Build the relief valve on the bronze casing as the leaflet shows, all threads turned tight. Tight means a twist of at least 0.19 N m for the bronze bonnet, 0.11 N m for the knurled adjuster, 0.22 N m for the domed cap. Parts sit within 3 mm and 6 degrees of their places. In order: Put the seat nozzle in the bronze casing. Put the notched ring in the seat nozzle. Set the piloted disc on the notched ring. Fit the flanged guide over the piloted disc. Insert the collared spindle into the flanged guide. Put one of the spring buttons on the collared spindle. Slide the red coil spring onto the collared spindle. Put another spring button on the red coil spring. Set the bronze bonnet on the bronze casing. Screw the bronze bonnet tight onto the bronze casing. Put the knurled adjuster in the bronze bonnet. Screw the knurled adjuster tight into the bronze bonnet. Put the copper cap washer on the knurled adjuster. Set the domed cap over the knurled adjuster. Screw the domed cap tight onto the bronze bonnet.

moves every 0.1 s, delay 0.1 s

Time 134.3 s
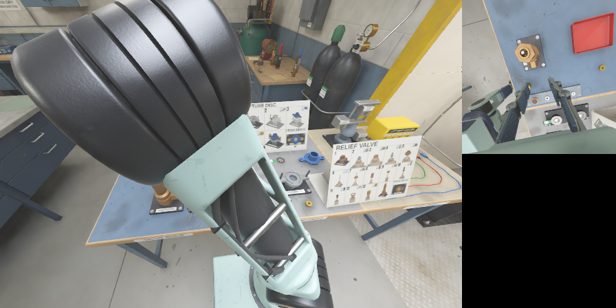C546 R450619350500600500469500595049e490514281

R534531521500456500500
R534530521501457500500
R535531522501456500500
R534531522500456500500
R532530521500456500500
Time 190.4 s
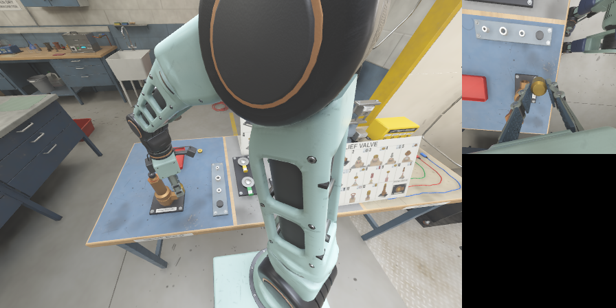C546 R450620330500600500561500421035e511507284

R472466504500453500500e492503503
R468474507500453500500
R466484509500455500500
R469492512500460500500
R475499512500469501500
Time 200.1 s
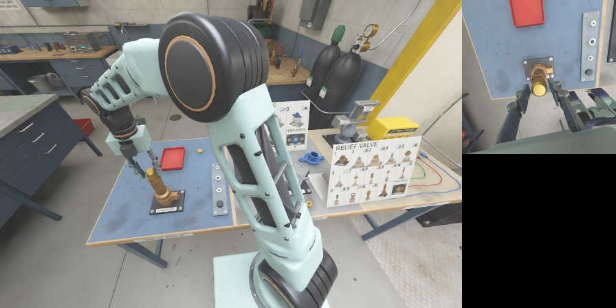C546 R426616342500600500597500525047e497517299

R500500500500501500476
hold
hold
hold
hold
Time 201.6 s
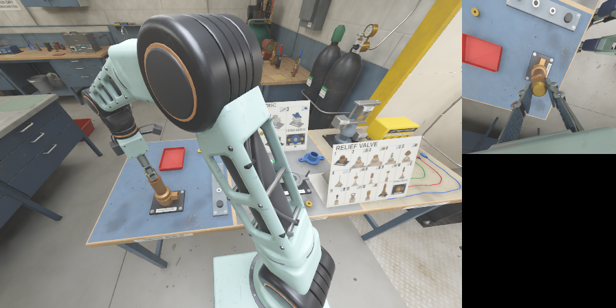C545 R426616342500600500548500413035e493516294

R499500500500553500500
R499500500500553500500e492501490
R499500500500552500500
R499500500499553500500
R499500500499553500500
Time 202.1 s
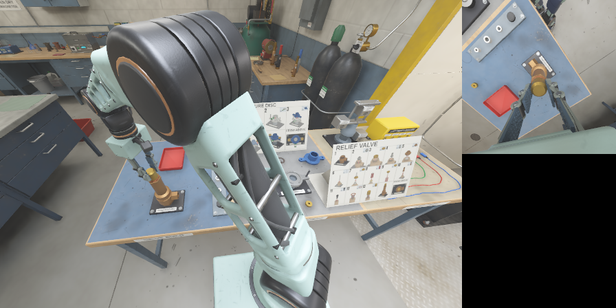C545 R426616342500600500453500412035e490516289

R500500500500553500500
R500500500500554500500
R499500500500553500500
R499499500500552500500
R499499500500552500500e492502490
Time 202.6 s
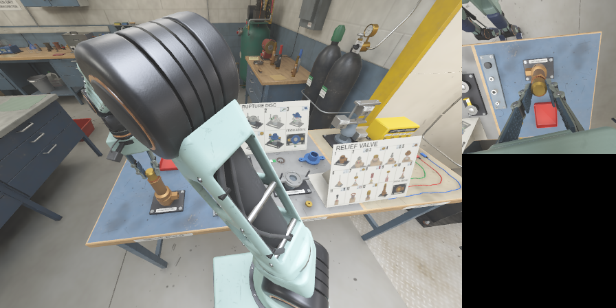C546 R426616342500600500400500491035e487517285

R500499500500553500500
R499499500500554500500
R499499500500553500500
R499499500500552500500
R499499500500553500500
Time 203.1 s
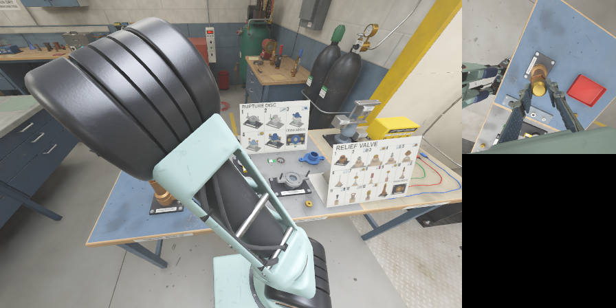C546 R426616342500600500438500579035e483518281

R499499500500553500500e490504489
R499499500500552500500
R499499500500548499500
R499499500500531500500
R499499500500512500500
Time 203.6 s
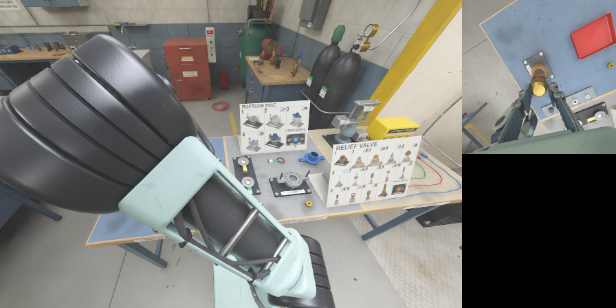C546 R426616342500600500519500598035e478520276

hold
hold
R499499500500499500512
hold
hold
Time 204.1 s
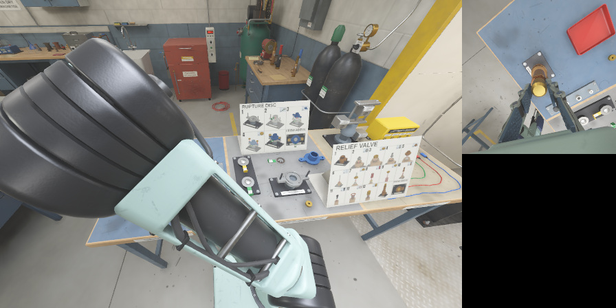C545 R426616342500600500520500598046e478520276

hold
R501500500500496500500
R501500500500477500500
R501500500500456500500
R500500500500445500500
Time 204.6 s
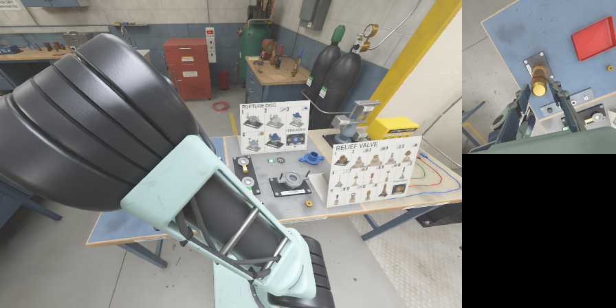C545 R426616342500600500486500599047e480519278

R500500500500445500500
R500500500500445500500
R500500500500444500500
R500500500500444500500e506498507
R500500500500444500500
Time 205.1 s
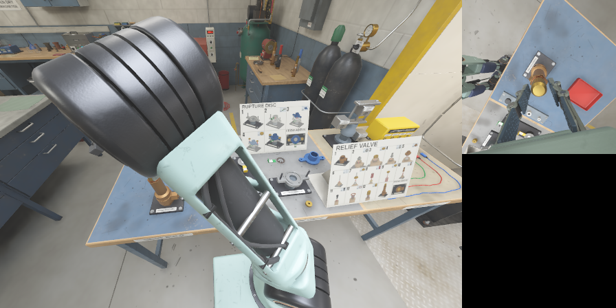C546 R426616342500600500408500538047e485517283

R500500500499444500500
R500500500500444500500
R500500500500444500500
R500500499500444500500
R500500500500444500500
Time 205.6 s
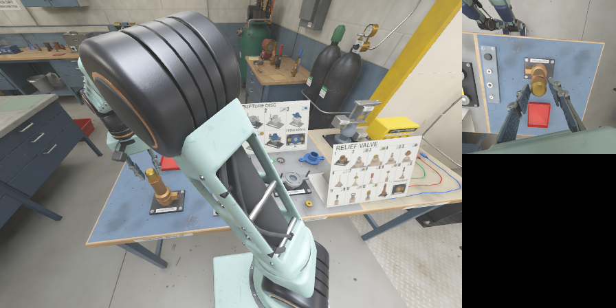C545 R426616341500600500421500438047e489516288

R501500501500445500500
R500500500499445500500e504500506
R500500500499445500500
R500500500500444500500
R500500500500444500500
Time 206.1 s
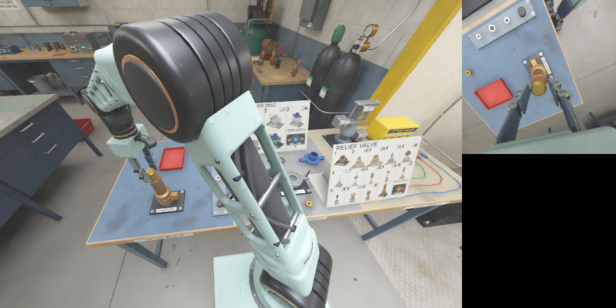C546 R426616342500600500513500401047e492516292

R500500500500444500500
R500500500500444500500
R500500500500444500500
R500500500500444500500
R500500500500444501500
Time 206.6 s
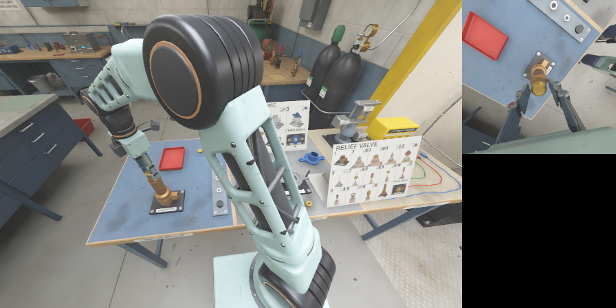C545 R426616342500600500592500462047e495516297

R500500500500447501500e505500506
R500500500500461500500
R499501500500474500500
R500501500500488500500
hold
